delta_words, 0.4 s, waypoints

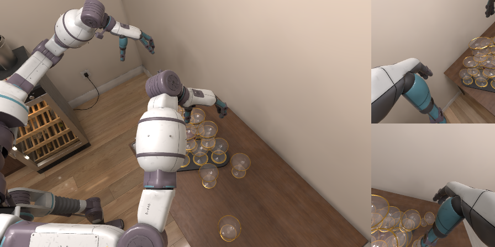R -10 745 560, 2 100 0, 98 -2 20, 110, tips 21 -7 153, 30 123 155, 6 123 155. L -306 718 926, 0 100 0, -96 0 -29, 119, tips 21 13 152, 30 -130 154, 6 -130 154. Camera 1123, -9 81 58, 99 11 0

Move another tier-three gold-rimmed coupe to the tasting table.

R left 108 up 21 away 49 cw 16 tipleft 1 open 1t500499500i500500500m500500500 L right 0 tipaway 0
